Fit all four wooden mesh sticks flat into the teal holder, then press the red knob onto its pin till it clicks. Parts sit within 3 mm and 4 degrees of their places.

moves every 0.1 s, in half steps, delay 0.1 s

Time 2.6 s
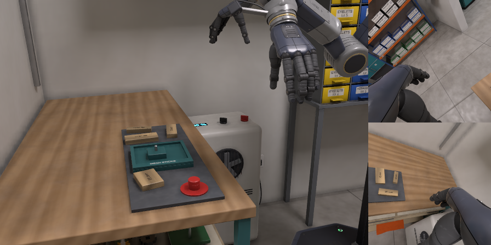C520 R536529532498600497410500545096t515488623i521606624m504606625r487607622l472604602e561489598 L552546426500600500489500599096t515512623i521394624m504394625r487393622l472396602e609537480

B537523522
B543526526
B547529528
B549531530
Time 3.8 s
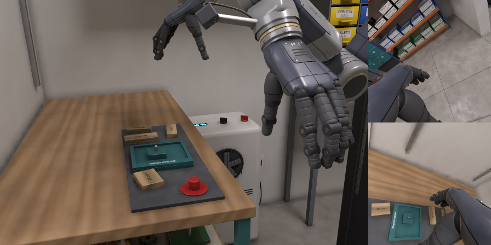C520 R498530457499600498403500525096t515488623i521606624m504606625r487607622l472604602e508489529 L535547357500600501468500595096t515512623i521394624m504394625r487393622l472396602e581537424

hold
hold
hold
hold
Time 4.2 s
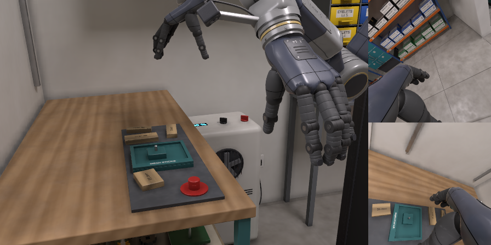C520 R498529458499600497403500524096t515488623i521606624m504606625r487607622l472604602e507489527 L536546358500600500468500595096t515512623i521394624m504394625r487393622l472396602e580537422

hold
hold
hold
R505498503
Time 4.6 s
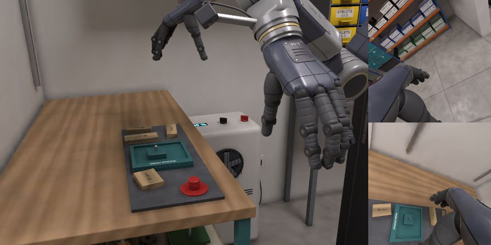C520 R497530457499600497403500524096t515488623i521606624m504606625r487607622l472604602e507489527 L535547357500600500468500595096t515512623i521394624m504394625r487393622l472396602e580537422

hold
E496501
E476505
E445512
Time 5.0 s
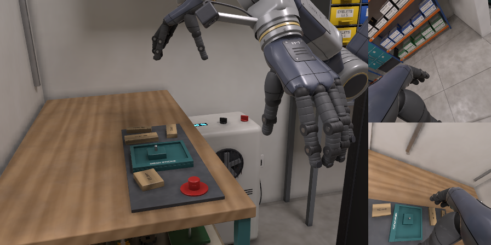C520 R498530458499600497403500524096t515488623i521606624m504606625r487607622l472604602e507489527 L535547358500600500468500595096t515512623i521394624m504394625r487393622l472396602e580537422

E413519
E394523
E395523
E416518
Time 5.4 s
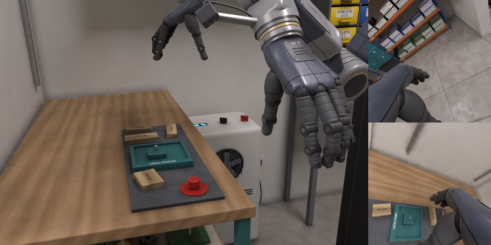C520 R498530458499600497403500524096t515488623i521606624m504606625r487607622l472604602e507489527 L535546358500600500468500595096t515512623i521394624m504394625r487393622l472396602e580537422

E449511
hold
hold
hold
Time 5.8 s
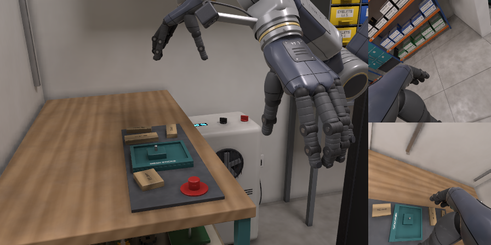C520 R497530457499600497403500524096t515488623i521606624m504606625r487607622l472604602e507489527 L535547358500600500468500595096t515512623i521394624m504394625r487393622l472396602e580537422

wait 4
Ri499500500m500490500r500497501
Ri497500500m500466493r500476499l501488505
Ri495500500m501445471r501442481l504457504
Ri495500500m502450457r502440455l507437481
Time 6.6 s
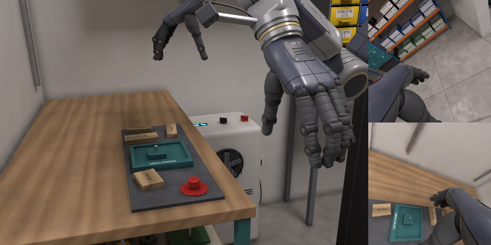C520 R498530457499600497403500524096t515488623i520606624m504593625r487600623l472602604e507489527 L535547358500600500468500595096t515512623i521394624m504394625r487393622l472396602e580537422

Rm502472461r503461449l506449456
Rm501492479l503477456
Rm501497492
Rm500500494l500500494
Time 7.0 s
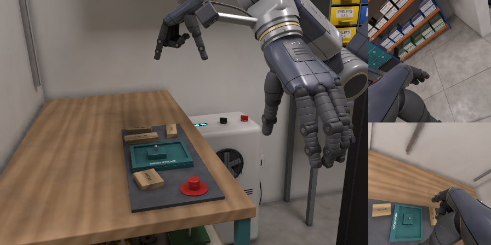C520 R498530458499600497403500524072t515488623i515605624m506544580r490540572l479537569e507489527 L535547358500600500468500595096t515512623i521394624m504394625r487393622l472396602e580537422

Rm500500496r500500496l500501497
Rr500500498l501500498
Rr500500498l500501498
hold
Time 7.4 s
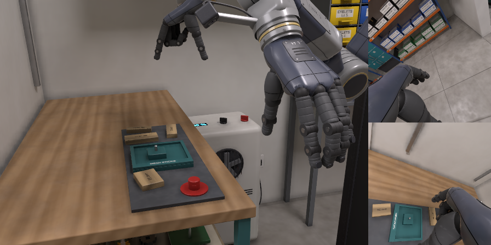C520 R497530458499600497403500524072t515488623i515605624m506544575r490540567l479539560e507489527 L535547358500600500468500595096t515512623i521394624m504394625r487393622l472396602e580537422

hold
Rr500501499
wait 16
R500500502500498500500t500501500i500498501
R487512521504484500500t500509502i500485502e510474538
R472528546508470500500t500511501i500483501e524464581
R462540568512458501500t500515501e546488606
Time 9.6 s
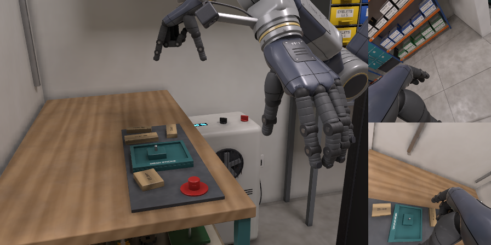C520 R496531459499600499402500520067t515490624i515601625m506544575r490540566l478539560e508487531 L535547357500600500468500595096t515512623i521394624m504394625r487393622l472396602e580537422

R456546578514450501500t500512500i500490500e564512617
R452548581514446503500t500511500i500487500e576510612
R452550581512446505500t500512500i500488500e582498600
R452548581512446505500t500511500i500495500
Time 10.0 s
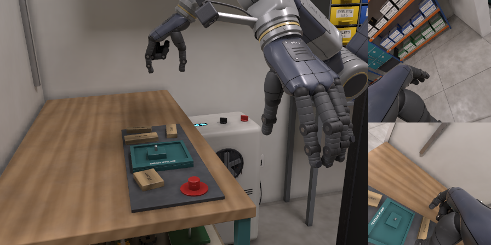C520 R486541475498600508401499484042t515506625i515583626m506544575r490540566l478539560e520486554 L535546358500600500468500595096t515512623i521394624m504394625r487393622l472396602e580537422

R452548581512446507500t500499500i500499500
R452550581513444509500t500508499i501488498m500500498r500500499l501500499e563476551
R452550579511446509500t500501500i500498500m500500499r500500501l501500500e544462534
R458544572509452510500t500504500e525454517
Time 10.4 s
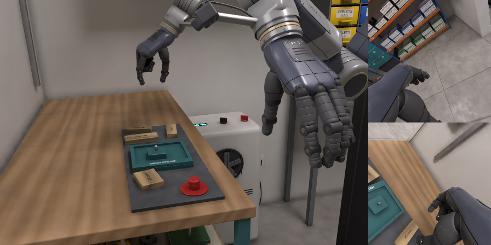C520 R475552493488598515416498446031t515513625i515575625m506544574r490541566l478539560e536482569 L535546358500600500468500595096t515512623i521394624m504394625r487393622l472396602e580537422

R465538564507458510500t500507499i500497500r499500500l500500499e504444502
R471532556505464510500t500502500i500502500m500500501l499500500e483436483
R474524543504472508500l499500500e479456481
R476518535504478508500l500500501
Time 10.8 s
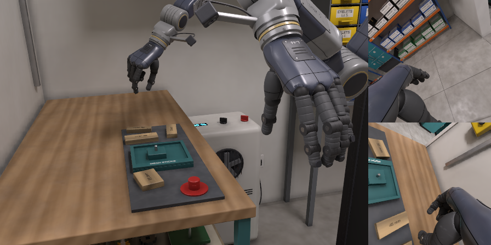C520 R466561508477596515438497422021t515521624i516571625m506544574r490540566l479539559e538470570 L535546358500600500468500595096t515512623i521394624m504394625r487393622l472396602e580537422

R482518529502480508500r501500500l501500500
R488520529500480506500
R488520531502478506500
R482536535504470508500e538626500
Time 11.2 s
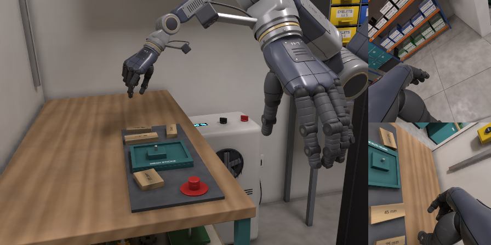C520 R461566515470595512451496413025t515519624i515575625m506544574r490540566l479539560e542481573 L535547358500600500468500595096t515512623i521394624m504394625r487393622l472396602e580537422

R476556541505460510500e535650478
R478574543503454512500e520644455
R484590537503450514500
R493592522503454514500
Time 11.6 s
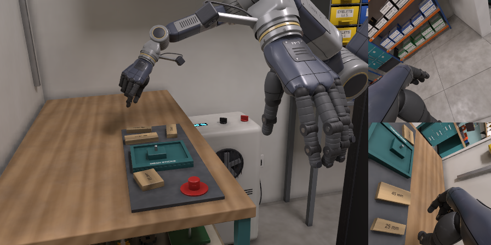C520 R455577523462592505476495403025t515519624i515575625m506544574r490540566l479539559e549510569 L535546358500600500468500595096t515512623i521394624m504394625r487393622l472396602e580537422

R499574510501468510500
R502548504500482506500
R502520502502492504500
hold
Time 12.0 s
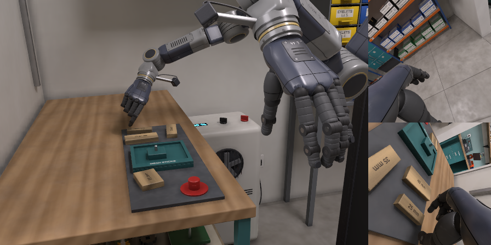C520 R454594526455589494502494400025t515519624i515575625m506544574r490540566l479539559e545521559 L535547358500600500468500595096t515512623i521394624m504394625r487393622l472396602e580537422

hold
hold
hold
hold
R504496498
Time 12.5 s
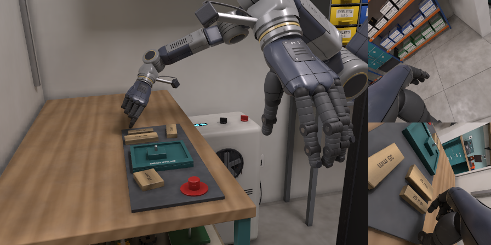C520 R454594526455589494503495400025t515519624i515575625m506544574r490540566l479539559e544521559 L535547358500600500468500595096t515512623i521394624m504394625r487393622l472396602e580537422

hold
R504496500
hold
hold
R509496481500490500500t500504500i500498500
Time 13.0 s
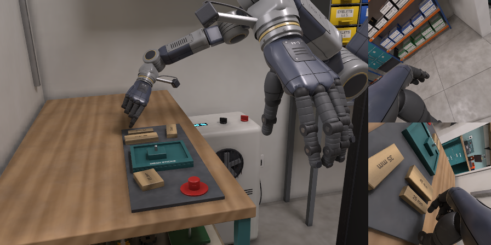C520 R454594526455589494503495400025t515519624i515575625m506544574r490540566l479539559e545521559 L535546358500600500468500595096t515512623i521394624m504394625r487393622l472396602e580537422

R514496463500480500500i500496500
R514496459500478500500t500504500
R512496465500482500500t500504500i500497500e482494493
R509498479500488500500t501513497i501489498m500500497r500500498l500500498
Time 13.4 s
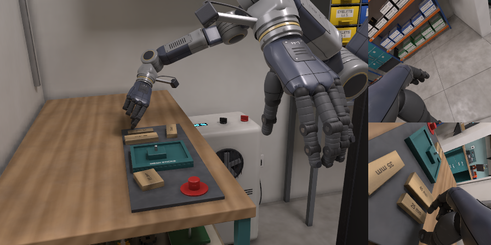C520 R456594520456589489514495401020t515522624i516572625m506544574r490540566l479539559e543521558 L535546358500600500468500595096t515512623i521394624m504394625r487393622l472396602e580537422

Rt500504499i500497499m500500499r499500500l501500500
Rt499497500i499501500m500500501l500500501
Rm500500502l500500501
Ri499503501r500500501
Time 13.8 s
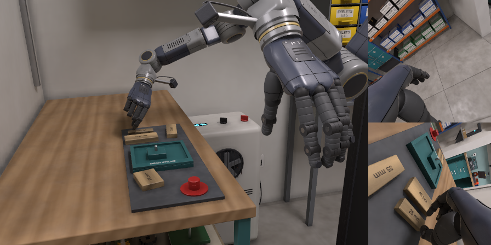C520 R457594518456589487519495402012t515528623i516567624m506544573r490540565l479539559e541521557 L535546358500600500468500595096t515512623i521394624m504394625r487393622l472396602e580537422

R502510498
R502522500t500499500
R504526500
R504520500
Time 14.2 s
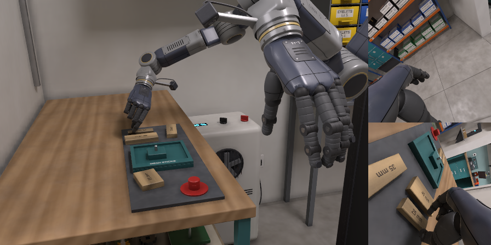C520 R457596518457589487519495402019t515523624i515570625m506544574r490540566l479539560e541522556 L535546358500600500468500595096t515512623i521394624m504394625r487393622l472396602e580537422

R502512500
R502504500
hold
hold
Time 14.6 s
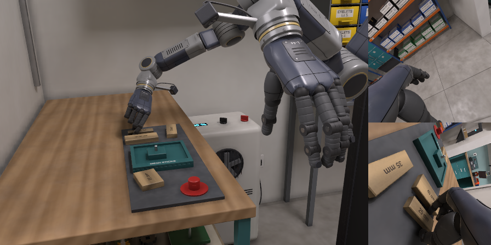C520 R457600518456589487519495402019t514523624i515570625m506544574r490540566l479539560e540523554 L535546358500600500468500595096t515512623i521394624m504394625r487393622l472396602e580537422

hold
Rt501503500i500496500
Rt501504500
Ri500495500
R502500498t501504500i500495500
Rt501504500i500495500
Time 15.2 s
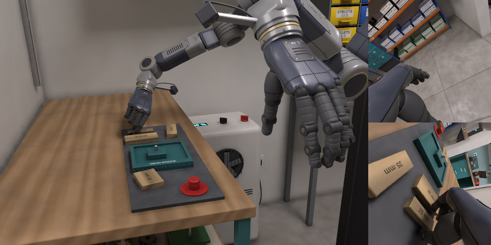C520 R457600518456589487519495402015t514525624i515566625m506544574r490540566l479539560e540523554 L535546358500600500468500595096t515512623i521394624m504394625r487393622l472396602e580537422

Ri501495500
Rt501500500i500499500
Rt502515496i502485495m500500499r500500499l500500499
Rt504530489i505471487m500500497r500500497l501500497
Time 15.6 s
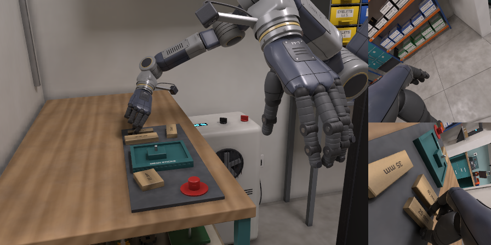C520 R457600518456589487519495402012t514526624i515563626m506544574r490540566l479539560e540523554 L535546358500600500468500595096t515512623i521394624m504394625r487393622l472396602e580537422

Rt506540481i508463479
Rm500500497r500500497
Rt506540481i508463479m500500497r500500497l501501497
Rm500500497
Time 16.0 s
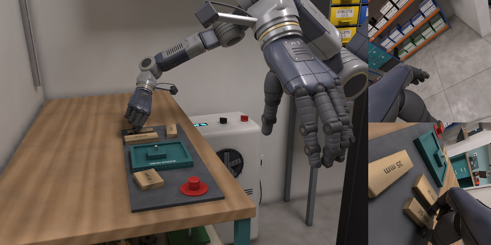C520 R457600518456589487519495402009t514529624i516561625m506544571r490540563l479539557e540523554 L535546358500600500468500595096t515512623i521394624m504394625r487393622l472396602e580537422

Rt505533487i506469485m500500497r500500497
Rt504525491i504476490m500500497r500501497l500500498
R504494500t503518495i503482494m500500497l500500498
R504470500t504523493i502478491m500500497r500501497l500500498
R504446494t506526491i498474488m500500497l500501498e511478527
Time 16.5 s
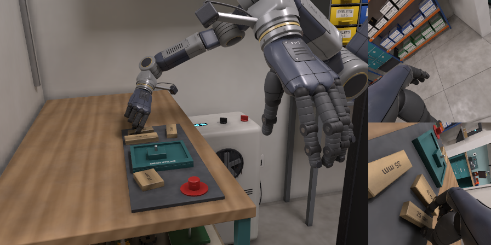C520 R457599518456589487519495402008t513529624i522561626m507544567r490541559l479540553e540523554 L535546358500600500468500595096t515512623i521394624m504394625r487393622l472396602e580537422

R510434465t506520494i499481492m500500497r500501498e516474531
R518438433500502500500t506518494m500501498e513482523
R523458407t506519494i501482493r500501499l500501499e504492508
R526480392r499501499e494500496
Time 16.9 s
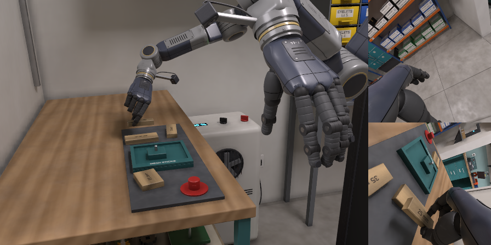C520 R459587510456589487518495402010t515528624i515562625m507544563r490542557l478541551e543519560 L535546358500600500468500595096t515512623i521394624m504394625r487393622l472396602e580537422

R528494388e485504487
R526498390498502500500e479502483
R526498390t500519494r500501500e471500478
R528498390t500521493i503480492e462498472
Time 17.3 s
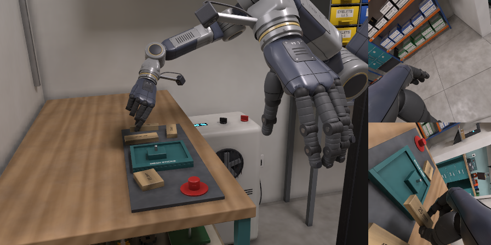C520 R464585487457589488517495402010t518528624i515561625m507545563r490542556l478542551e541519558 L535547358500600500468500595096t515512623i521394624m504394625r487393622l472396602e580537422

R528500394t501525491i505476490e458494466
R527504400t501521493i504480492e458494462
R520510423t501525491i504476490
R515514447t502529489i506472488
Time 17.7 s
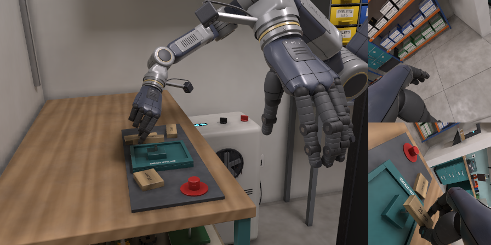C520 R469586464457589488517495402010t517528624i515561625m507545563r490543556l478542551e532517551 L535546358500600500468500595096t515512623i521394624m504394625r487393622l472396602e580537422

R509508473t502527490i500473488
Rt508518495i493481492m500500499r500501499
R502498502t510517495i500481493
hold
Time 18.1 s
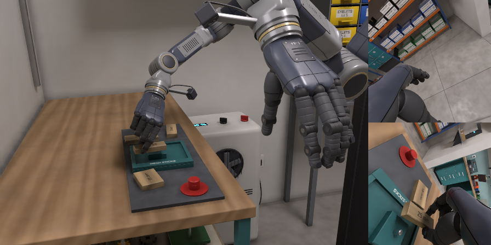C520 R471588457457589488517495402009t512529624i518561626m507545563r490543556l478542551e529518547 L535547358500600500468500595096t515512623i521394624m504394625r487393622l472396602e580537422

R502498500498502500500t505519494i501482493
R502502498494510498500
R504508500492516496500t499519494m500500501r500499500
R506510500492514496500
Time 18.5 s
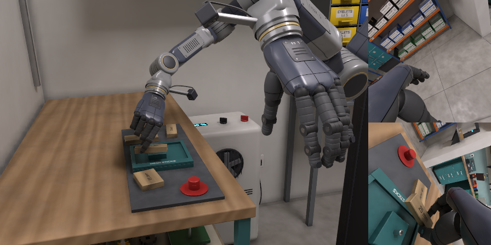C520 R471588457457589487514492401010t519528624i515562626m507545562r490544555l478542550e530519548 L535547358500600500468500595096t515512623i521394624m504394625r487393622l472396602e580537422

R506508500494510496500
R504510500496506498500
R504510500498504500500
R502510500
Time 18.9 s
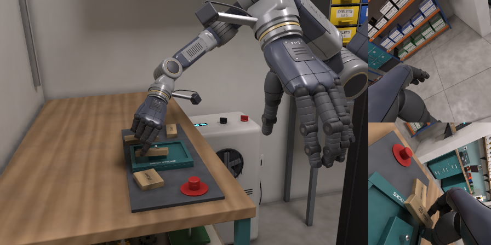C520 R471591457458590486506487401010t517529624i515562626m507545563r490543556l478542550e533522548 L535546358500600500468500595096t515512623i521394624m504394625r487393622l472396602e580537422

R502510500
R502508500t499518495i503481493
R502508502
R502508502
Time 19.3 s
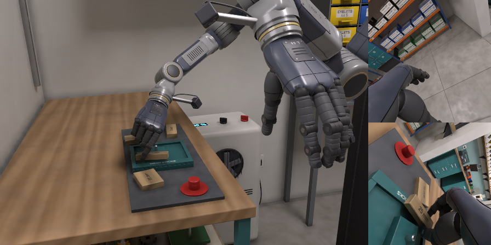C520 R471593457458589486505487401010t517528624i515562626m507545563r490543556l478542550e534524547 L535546358500600500468500595096t515512623i521394624m504394625r487393622l472396602e580537422

R502508502e498502496
R502506500
R500504498
R500504498
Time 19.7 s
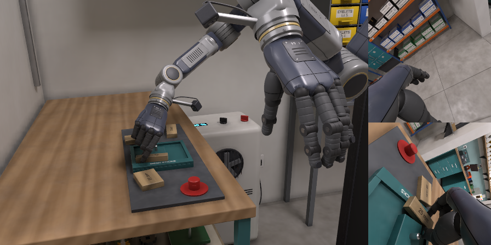C520 R471595457457589486505487401010t515528624i515562625m507545563r490543556l478542550e534525547 L535547358500600500468500595096t515512623i521394624m504394625r487393622l472396602e580537422

hold
Rt502524492i504478491
Rt503528490i505474489
Rt504532487i506471486
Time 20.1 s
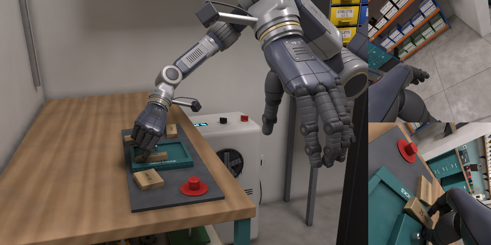C520 R471596457457589486505487401010t515528624i515561625m507545563r490543556l478542550e535525546 L535546358500600500468500595096t515512623i521394624m504394625r487393622l472396602e580537422

R502500498t505537483i507466482
R504494498502496502500t505540481i508463479
R504490498504494504500
R504488498506494506500t504536483i507465481
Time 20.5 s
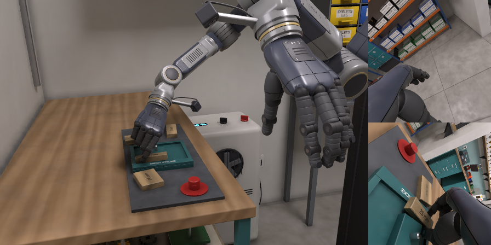C520 R471595457457589486506487401009t515529624i516561625m507545563r490543556l478542550e534525546 L535547358500600500468500595096t515512623i521394624m504394625r487393622l472396602e580537422

R506488496509490510500t503529489i505472487m500501499r500501499
R508486496511486511500t503521493i504479492l500501499
R508488496511486511500t503518494i503482493
R504496498506492508500l500500501
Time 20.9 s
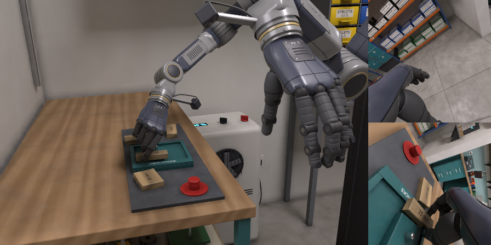C520 R471593456453587488514494401010t514529624i517561625m507546562r490544555l478542550e532522547 L535546358500600500468500595096t515512623i521394624m504394625r487393622l472396602e580537422

R504506498r500500501
R502508502
R502508502
R502508502
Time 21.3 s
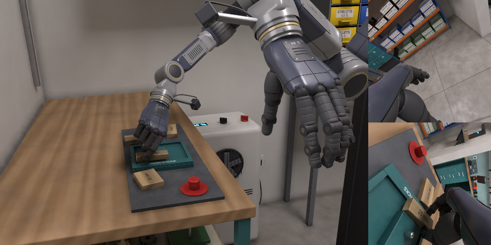C520 R471594456450586489518497402010t514528624i517562625m507546562r490544556l478542551e531521547 L535547358500600500468500595096t515512623i521394624m504394625r487393622l472396602e580537422

R502508502
R500506500
R500506500t504521493i502480492m500499501
Rt504525491i502476490
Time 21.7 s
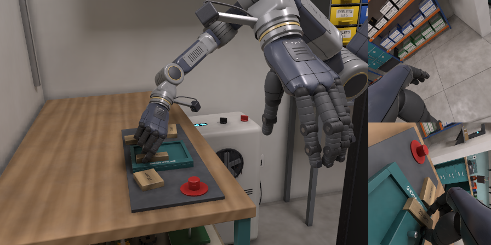C520 R471595457450586488518497402010t515528624i517561625m507546562r490544556l478542551e532523546 L535546358500600500468500595096t515512623i521394624m504394625r487393622l472396602e580537422

Rt505529489i504473488
R504510500t504533486i501469484
R502502502500500500500t502536484i496467482
Ri505465481
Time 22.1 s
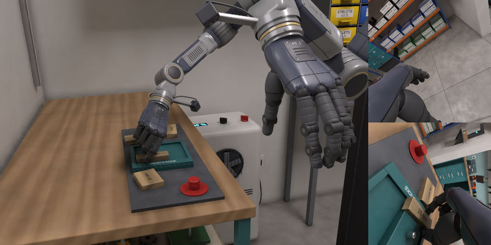C520 R471595456450586488517497402009t514528624i518561625m507545563r490544556l478542551e532523546 L535547357500600500468500595096t515512623i521394624m504394625r487393622l472396602e580537422

hold
hold
hold
hold
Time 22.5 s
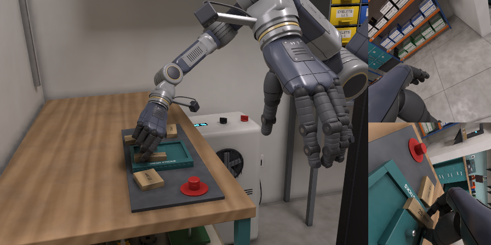C520 R470594456450586488517496402009t513528624i516561625m507545563r490544556l478542551e532523546 L535546358500600500468500595096t515512623i521394624m504394625r487393622l472396602e580537422

R502484498t505529489i505471486l501500499
R502472498t503521493i503479491m500501499r499500499l500500499
R502468500t502519495i503481493
R504472500
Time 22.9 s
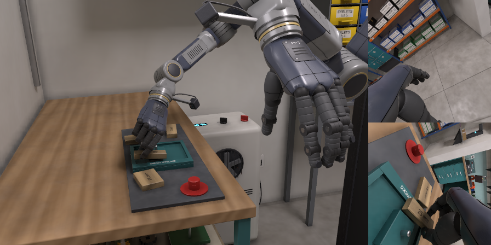C520 R470592456450585488517496402010t513528624i515561625m507545562r490544556l478542550e532522547 L535546358500600500468500595096t515512623i521394624m504394625r487393622l472396602e580537422

R504484500t502519494
hold
hold
hold
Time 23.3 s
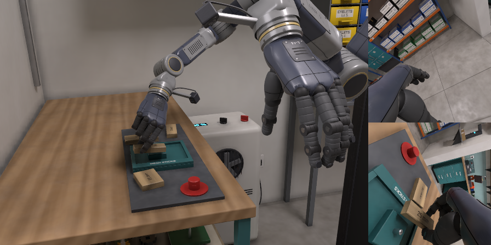C520 R471588456450585488517496402010t510528624i517560625m507546562r489543555l477542550e531520548 L535546358500600500468500595096t515512623i521394624m504394625r487393622l472396602e580537422

R502498500498504494500
R502496500497510486500
R502496500495512484500
R502496500495512486500t503519495m500499501r500500501l501500501e494496496
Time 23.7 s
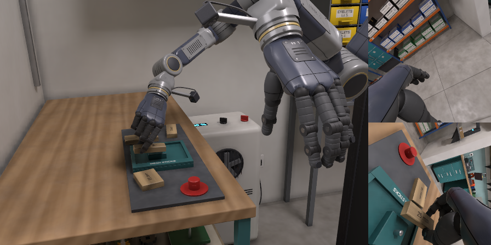C520 R471588456454588488513494401010t510528624i517560625m507546562r489543555l477542550e531520548 L535546358500600500468500595096t515512623i521394624m504394625r487393622l472396602e580537422

R504498500495508490500
hold
hold
hold
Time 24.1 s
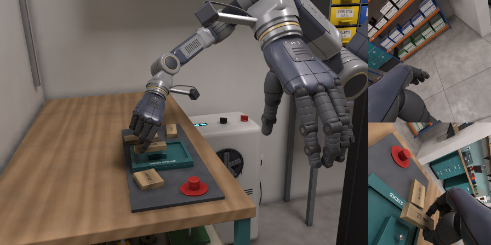C520 R471588456460591488507490401010t508528624i517560625m507545562r490543556l478542551e530519548 L535546358500600500468500595096t515512623i521394624m504394625r487393622l472396602e580537422

R502500500500502500500
R504504498498508500500
R506508498496510498500
R506510498496508498500
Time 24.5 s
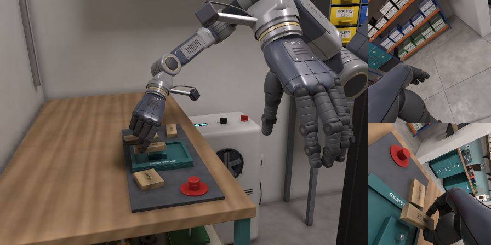C520 R471589456459591489504489401010t508528624i517560625m507545563r490543556l478542551e531520548 L535547358500600500468500595096t515512623i521394624m504394625r487393622l472396602e580537422

R504510500498504498500
R504510500498504500500
R504510498
R504510498
